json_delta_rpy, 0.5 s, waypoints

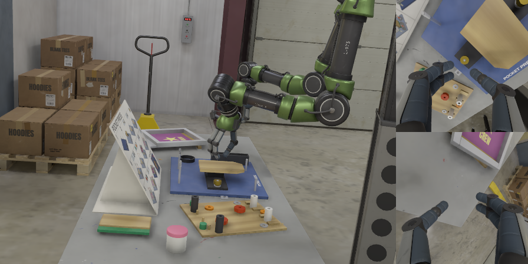R 521 -414 140, 46 -21 -86, 79 -35 51, 52, tips 0 -35 145, 12 34 146, -12 34 147. L 433 180 137, 14 4 -99, -54 -83 -11, 29, tips 0 24 145, 12 -23 147, -12 -22 147. Base. Camera 101 1660 587, 26 -93 -24, -95 -29 8

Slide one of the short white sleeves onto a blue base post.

{"right": {"position": {"x": -0.2, "y": 0.6, "z": 0.4}, "grip": 0.42, "thumb": {"thumb_x": 0.0, "thumb_y": -0.4, "thumb_z": -0.1}, "index": {"index_x": 0.0, "index_y": 0.2, "index_z": -0.1}, "middle": {"middle_x": 0.0, "middle_y": 0.5, "middle_z": 0.0}}, "left": {"position": {"x": -1.0, "y": 0.9, "z": 2.9}, "rotation": {"roll": 0.0, "pitch": -0.1, "yaw": 0.0}, "grip": 0.24, "thumb": {"thumb_x": 0.0, "thumb_y": 0.4, "thumb_z": 0.1}, "index": {"index_x": 0.0, "index_y": 0.7, "index_z": -0.1}, "middle": {"middle_x": 0.0, "middle_y": -0.8, "middle_z": -0.1}}, "base": {"forward": 1.2, "left": -1.5, "turn_left": 0.1}}
